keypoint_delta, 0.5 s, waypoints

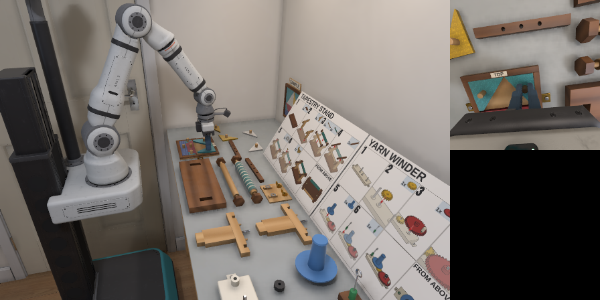R -76 606 1196, 3 100 1, 17 0 -98, 10. Base. Camera 638, 0 46 89, 100 1 0

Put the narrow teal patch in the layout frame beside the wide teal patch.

R494506496512500519517500490 B500500500
